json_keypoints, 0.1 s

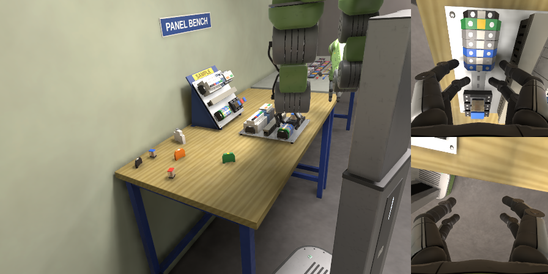R 287 -532 132, 0 0 -100, 45 -90 0, 83, tips 19 -50 147, 18 49 147, -18 50 147, -18 -50 147. L 365 -228 53, 1 0 -100, 96 28 1, 73, tips 19 43 146, 18 -45 146, -18 -25 145, -18 26 144. Base. Camera -343 868 614, 71 -56 -42, -65 -75 -10
{"right": {"points": [286.8, -532.7, 251.5, 263.6, -486.2, 131.6, 309.7, -578.8, 131.4], "thumb": [18.5, -50.0, 146.6], "index": [18.4, 49.4, 146.8], "middle": [-18.4, 49.5, 146.6], "ring": [-18.4, -49.5, 146.7]}, "left": {"points": [364.3, -227.7, 173.0, 409.6, -215.1, 53.3, 320.6, -240.9, 52.7], "thumb": [18.8, 43.3, 146.0], "index": [18.4, -45.3, 146.2], "middle": [-18.4, -25.5, 144.5], "ring": [-18.4, 26.3, 144.5]}, "base": [0.0, 0.0, 0.000]}

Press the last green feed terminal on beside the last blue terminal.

{"right": {"points": [305.3, -511.9, 250.4, 278.2, -467.0, 130.6, 331.7, -556.2, 130.2], "thumb": [18.5, -50.4, 146.5], "index": [18.4, 49.4, 146.7], "middle": [-18.4, 49.3, 146.5], "ring": [-18.4, -49.3, 146.6]}, "left": {"points": [365.9, -223.1, 215.2, 409.4, -210.0, 95.4, 323.6, -236.5, 94.9], "thumb": [18.8, 41.3, 146.0], "index": [18.4, -43.3, 146.2], "middle": [-18.4, -39.5, 146.5], "ring": [-18.4, 39.3, 146.5]}, "base": [-0.1, 0.0, 0.000]}
